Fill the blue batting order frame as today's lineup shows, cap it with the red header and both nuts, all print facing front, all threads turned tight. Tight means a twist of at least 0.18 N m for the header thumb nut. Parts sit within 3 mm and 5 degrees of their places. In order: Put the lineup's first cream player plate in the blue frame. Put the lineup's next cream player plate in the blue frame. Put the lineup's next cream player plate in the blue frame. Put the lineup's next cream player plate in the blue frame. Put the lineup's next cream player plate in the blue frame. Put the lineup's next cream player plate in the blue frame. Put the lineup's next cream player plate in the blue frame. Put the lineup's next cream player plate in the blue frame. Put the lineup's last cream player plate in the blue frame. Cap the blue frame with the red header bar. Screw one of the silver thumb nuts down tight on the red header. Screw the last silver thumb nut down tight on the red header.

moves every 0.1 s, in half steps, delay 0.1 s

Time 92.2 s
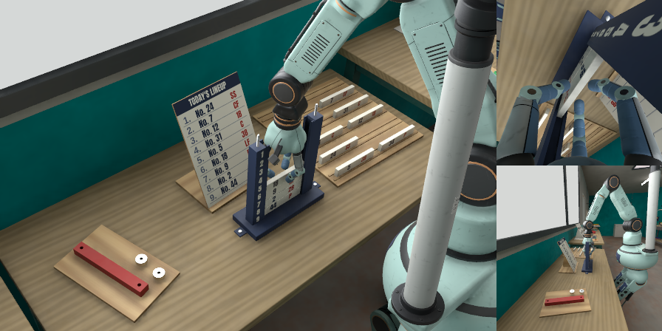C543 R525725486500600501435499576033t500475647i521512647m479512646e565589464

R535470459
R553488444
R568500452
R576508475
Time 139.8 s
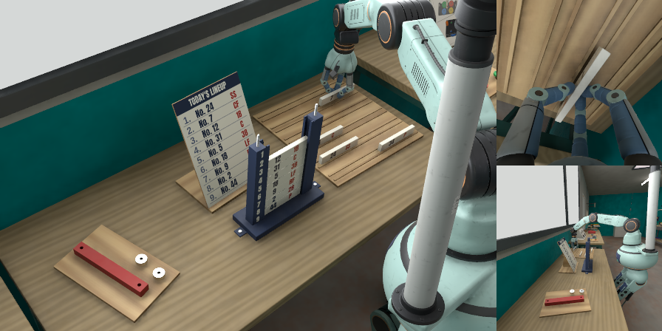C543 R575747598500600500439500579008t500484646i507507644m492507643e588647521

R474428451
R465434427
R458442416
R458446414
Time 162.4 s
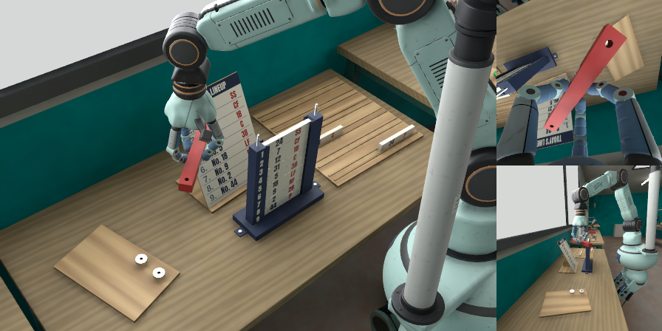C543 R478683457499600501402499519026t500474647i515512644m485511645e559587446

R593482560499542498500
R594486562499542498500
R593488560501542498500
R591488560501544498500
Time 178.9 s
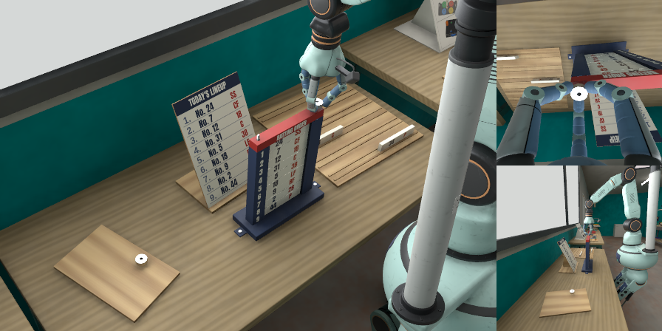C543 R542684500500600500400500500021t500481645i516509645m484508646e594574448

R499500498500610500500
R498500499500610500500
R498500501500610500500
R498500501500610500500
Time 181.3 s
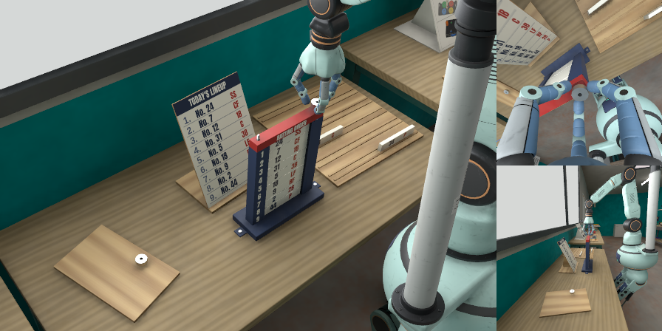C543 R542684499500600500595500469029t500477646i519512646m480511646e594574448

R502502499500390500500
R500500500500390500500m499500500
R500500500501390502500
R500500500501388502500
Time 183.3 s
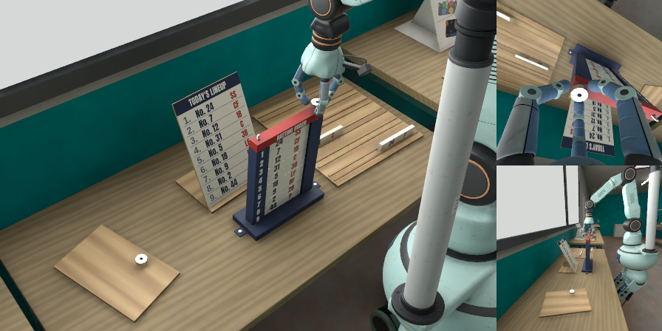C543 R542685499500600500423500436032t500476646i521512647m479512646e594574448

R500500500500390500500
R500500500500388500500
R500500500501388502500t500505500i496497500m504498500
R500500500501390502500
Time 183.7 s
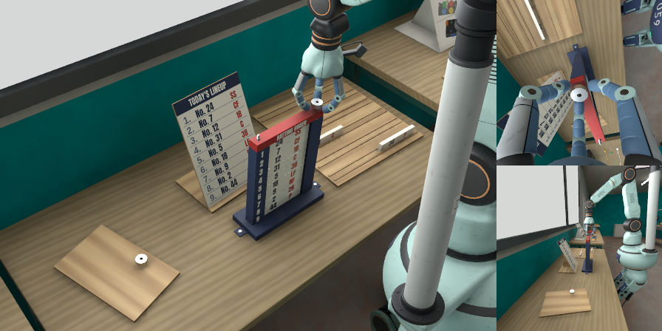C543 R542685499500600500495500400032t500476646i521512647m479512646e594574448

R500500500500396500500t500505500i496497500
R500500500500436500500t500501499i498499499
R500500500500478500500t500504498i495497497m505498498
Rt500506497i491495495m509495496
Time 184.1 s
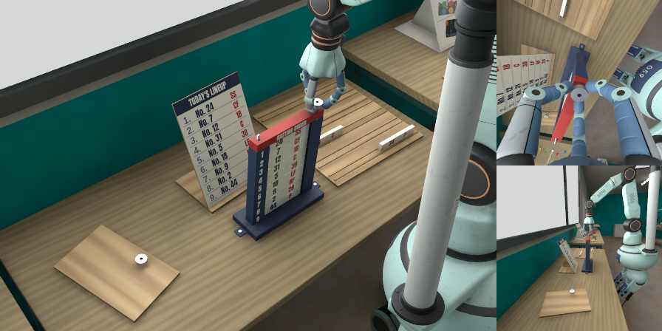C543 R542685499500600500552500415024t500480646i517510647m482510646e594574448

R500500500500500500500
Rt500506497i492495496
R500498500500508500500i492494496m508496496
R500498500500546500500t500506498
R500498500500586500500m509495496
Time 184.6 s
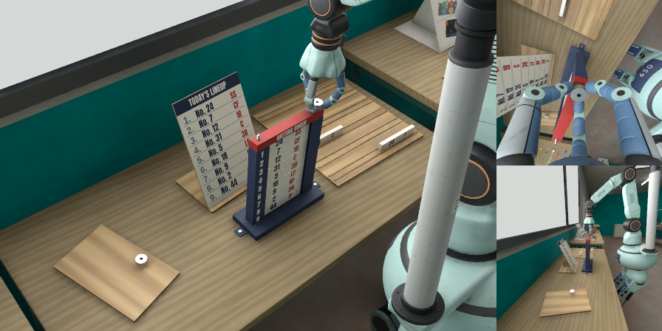C543 R542685499500600500547500412021t500481645i516509646m483510646e594574448

R500498500500608500500t500507498i491495496
R500498500500612500500t500507497i490495496
R500498500499612498500
R500498500499612498500
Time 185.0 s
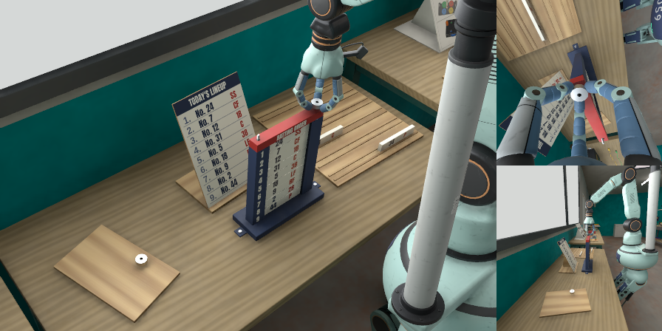C543 R542685499499600500471500404021t500482646i516509646m484510646e594574448

R500500500500612500500
R500498500500612500500
R500498500500610500500
R500500500499610498500m508493495
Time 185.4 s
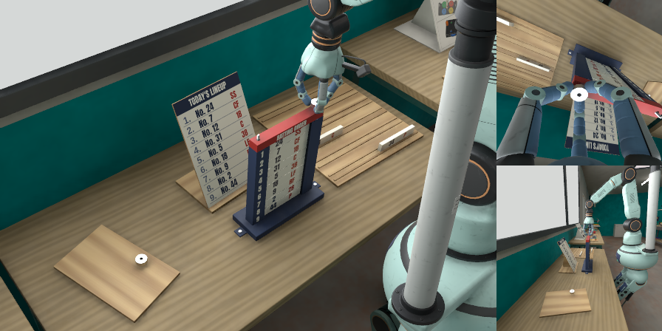C543 R542685499500600500409500458021t500481646i516509646m484510646e594574448

R500498500499612498500
R500498500500610500500
R500498500500612500500
R502498499500610500500
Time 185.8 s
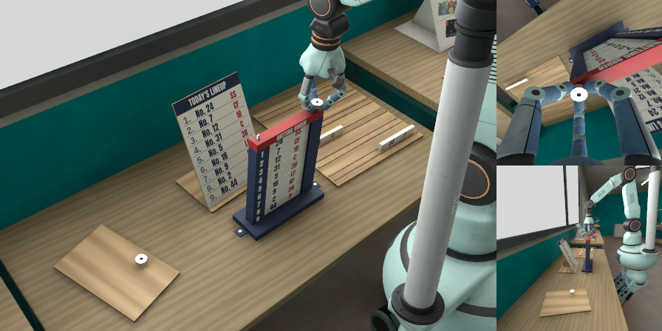C543 R542685500500600500407500538021t500481646i516509646m484509646e594574448

R500498500500612500500
R500498500500610500500
R500498500500610500500
R500498500499610498500
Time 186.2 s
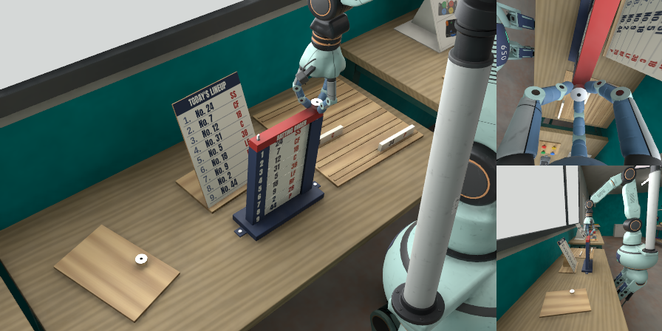C543 R542685500500600500466500594021t500481646i516509646m484509646e594574448

R500498500499610498500
R500498500500612500500
R499498498502612499500
R500498500500610500500
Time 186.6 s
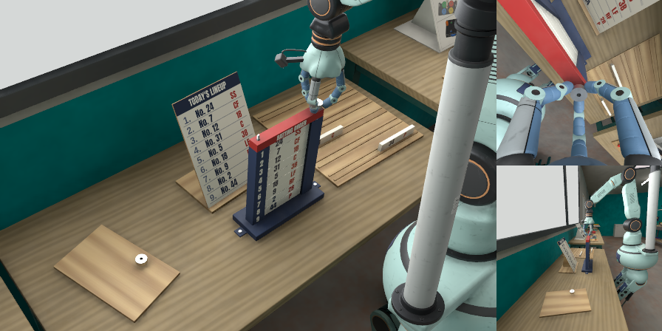C543 R543685500500600500546500589021t500481646i516509646m483509646e594574448

R500498500500612500500
R500498500500610500500
R500498500499612498500
R500498500499610498500t500506498i493496497m506496497
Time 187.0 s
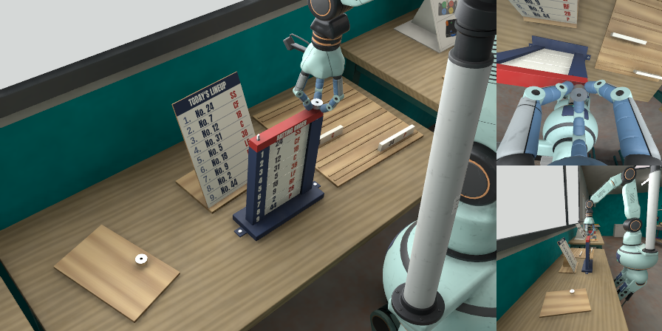C543 R543685499500600500597500525021t500481646i516509646m483509646e594574448

R498498501500610500500t500502499i498499499m502499499
R500498500502604499500t500499500i501501500m499500500
R500498500500566500500t500496500i503501500m497501500
R500498500500524500500i503502500
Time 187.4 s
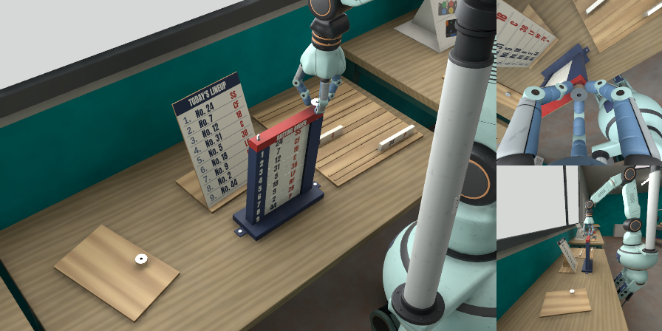C543 R542685499500600500587500451024t500480646i517510646m482510646e594574448

R500500500i502501500
Ri502502500m499501500
R500500500500492500500t500499500i502501500m499501500
R500500500500454500500t500498500
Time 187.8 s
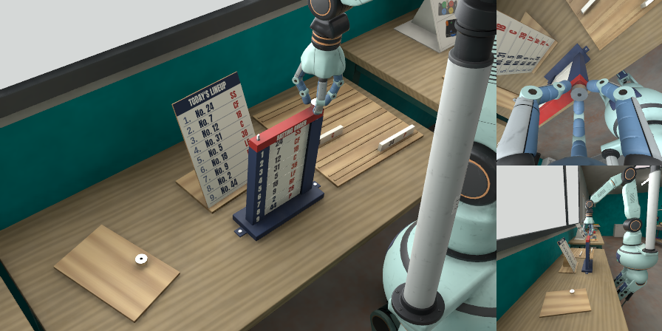C543 R542685499500600500585500448029t500477646i520511646m480511646e594574448

R500500500500412500500i501501500
R500500500500392500500
R500500500500390500500
R500500500500388500500
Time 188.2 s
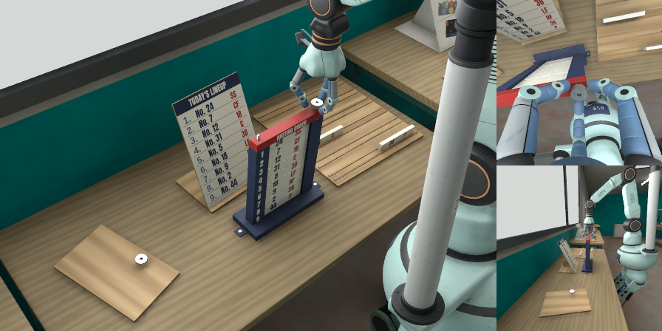C543 R542685499500600500600500508032t500475646i521512646m479511646e594574448

R500500500500388500500
R500500500500388500500
R500500500498388501500
R500500500498390501500
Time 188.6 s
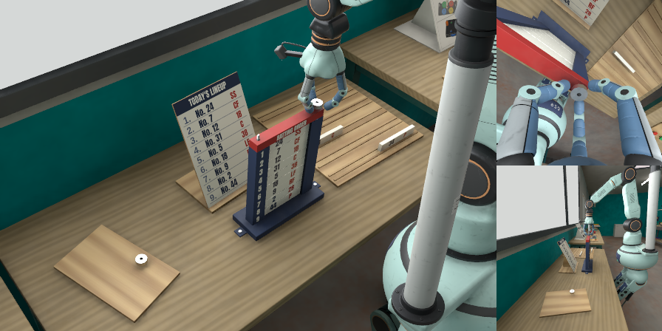C543 R542685499501600500560499580032t500475646i521512646m479511646e594574448

R500500500501390502500
R500500500501390502500
R500500500500388500500
R500500500500388500500
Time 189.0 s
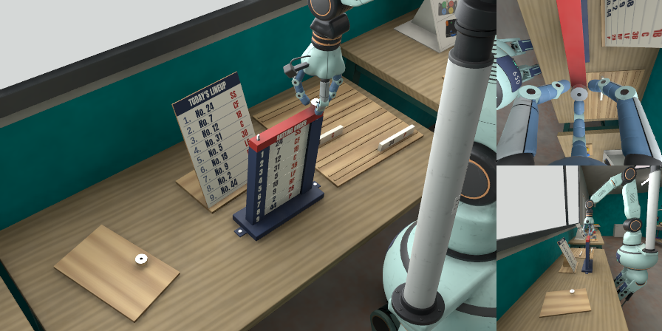C543 R542685499500600500482500598032t500475646i521512646m479511646e594574448

R500500500500390500500
R500500500500390500500
R500500500500390500500
R500500500500390500500
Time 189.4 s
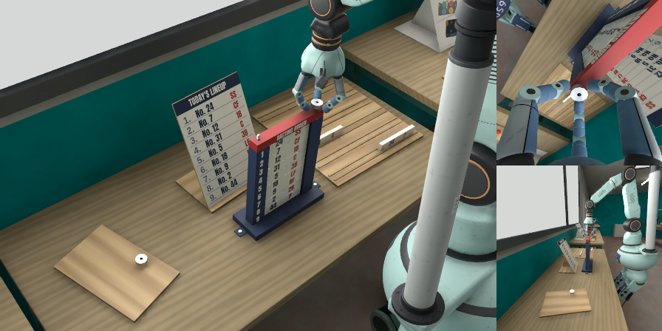C543 R542685499500600500415500552032t500475646i521512646m479511646e594574448

R500500500500390500500
R500500500500390500500
R500500500500388500500
R500500500500388500500
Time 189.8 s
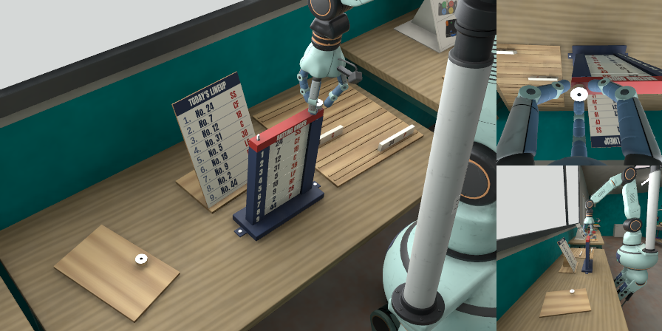C543 R542685499500600500404500473032t500475646i521512646m479511646e594574448

R500500500500388500500
R500500500500390500500
R500500500500388500500
R500500500500388500500
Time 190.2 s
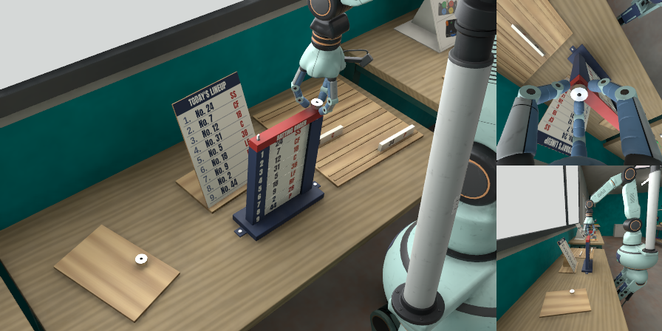C543 R542685499500600500456500410032t500475646i521512646m479511646e594574448

R500500500500390500500t500504500i496498500m503499500
R500500500498390501500
R500500500499396502500i496497500
R500500500501436502500t500499500i499499500m500500501
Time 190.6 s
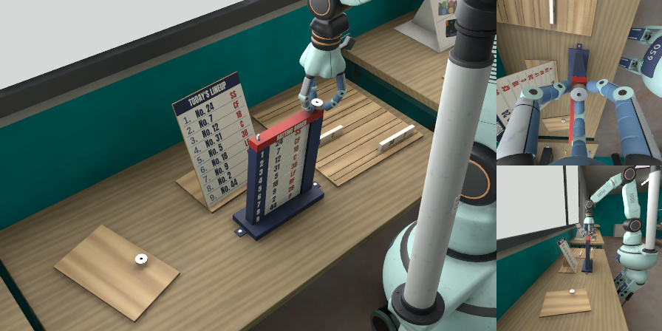C543 R542685499500600499536499407026t500479646i518511647m482511646e594574448

Rt500503499i496497498m504498499
R500500500500496500500t500506498i492495496m508495497
Rt500508497i489494495m510494495
Rt500504498i493496497m505497497
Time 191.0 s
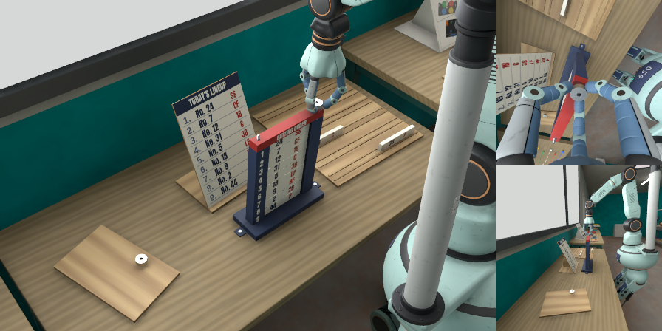C543 R543685499500600500553500415022t500481646i516510646m484509646e594574448

R498498501500508500500t500503499i494496497
R498498501500546500500
R500500500500588500500
R501500502500608500500t500504498i493496496m505495497
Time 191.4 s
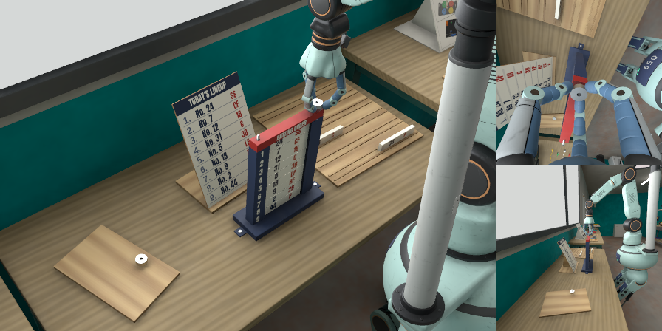C543 R542685499500600500532500405022t500481646i516509646m485510645e594574448

R501498502499612498500t500505498i491495496m506495497
R500498500499610498500t500506497i490495495m507494496
R500500500499610498500
R501498502500610500500
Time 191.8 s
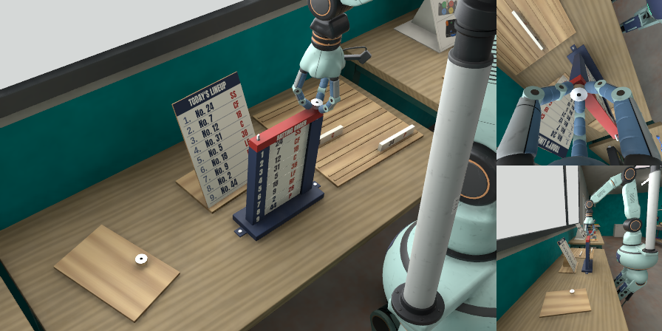C543 R542685499500600500451500413021t500481645i516509646m485510645e594574448

R501498502500610500500
R500498500500610500500
R500498500499612498500
R500498500499612498500
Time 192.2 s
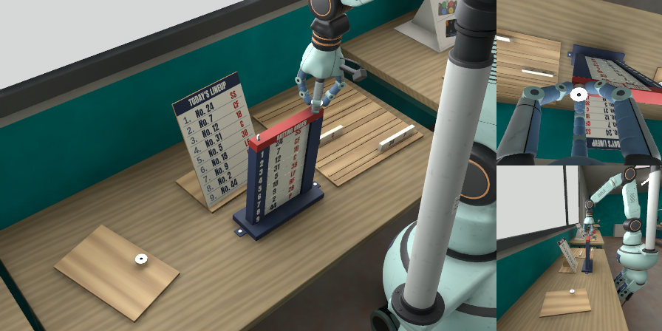C543 R542685499499600500403499477021t500481645i516510646m485510645e594574448

R500498500500610500500
R502498499500612500500
R502498499500610500500
R500498500499610498500
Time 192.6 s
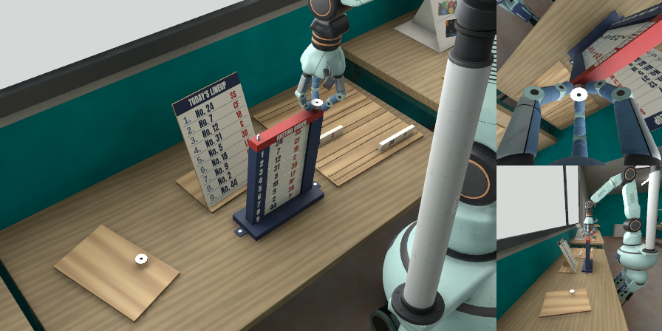C543 R542685499500600500418500557021t500481645i516510646m485510645e594574448

R502498499499612498500
R502498499500610500500
R500498500500610500500
R500498500500612500500t500506498m506493497
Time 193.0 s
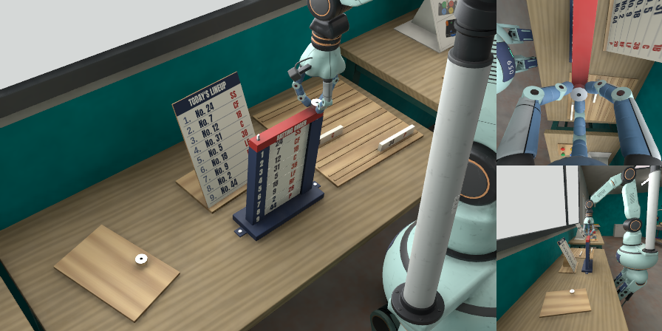C543 R542685500500600500487500599021t500481645i516509646m485510645e594574448

R500498500500610500500
R499498498500612500500
R499498498499612498500
R499498498499614498500
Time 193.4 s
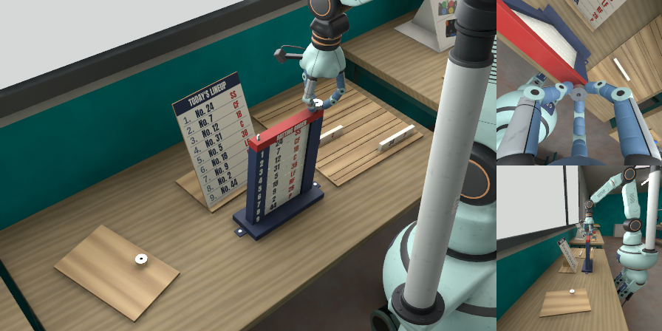C543 R542685500500600500564500577021t500481645i515510646m484509646e594574448

R500498500502612499500
R500498500502612499500
R499498498500612500500t500505498i494496497m506495497
R499498498500610500500t500502499i498499499m502499499
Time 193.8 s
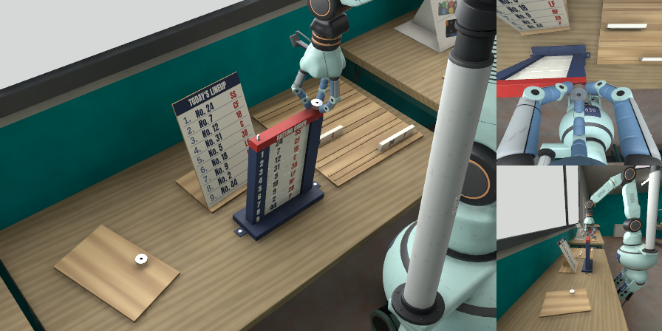C543 R543685500500600500600500504021t500481646i515510646m484509646e594574448

R498498501500604500500t500499500i501501500m499501500
R498498501500564500500t500497500i502502500m497501500
hold
hold
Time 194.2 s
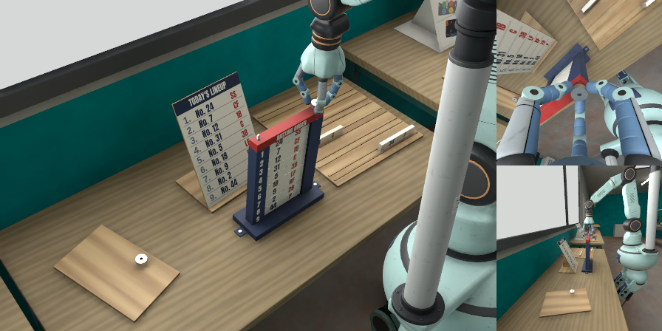C543 R542685499500600500585500447026t500479646i517511646m482511646e594574448

R500500500500500500500m499500500
R500500500500492500500
R500500500500454500500i502500500m499501500
R500500500500412500500t500499500m498501500
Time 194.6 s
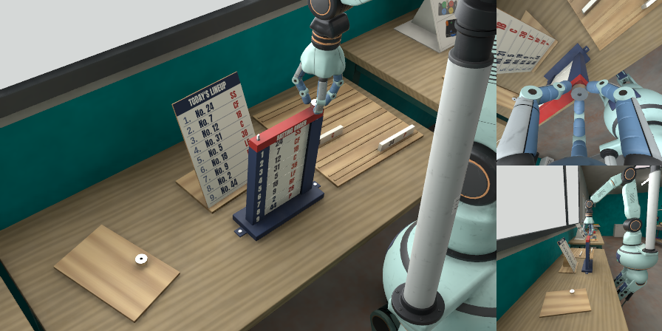C543 R542685500500600500588500453027t500478646i518512646m481511646e594574448

R500500500500394500500t500498501i503501501
R500500500500392500500m499501501
R500500500500390500500
R500500500501390502500i501500500
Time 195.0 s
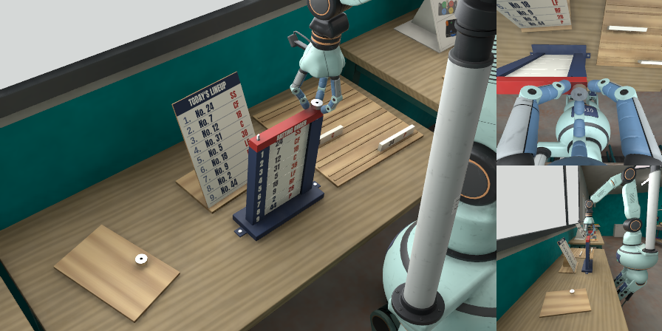C543 R542684500500600500596500528032t500476646i521512647m479512646e594574448

R500500500501388502500
R502500499500388500500
R500500500500390500500
R500500500500390500500
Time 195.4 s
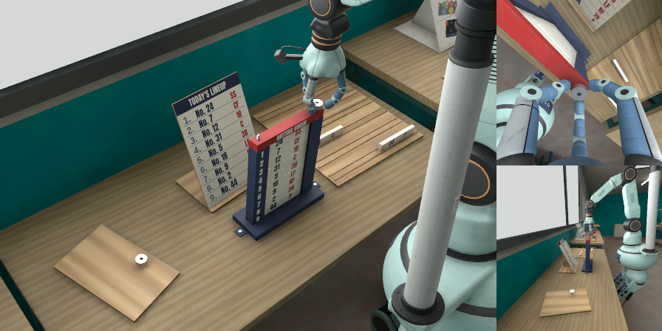C543 R542685499500600500544500590032t500476647i521512646m479512647e594574448

R500500500500388500500
R500500500500390500500
R500500500498388501500
R500500500498388501500
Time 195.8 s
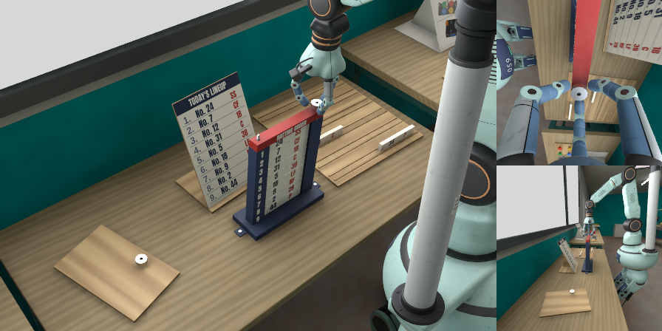C543 R542685499500600501463499593032t500476647i521512646m479512647e594574448

R500500500500388500500
R500500500501390502500
R500500500501388502500
R500500500500388500500
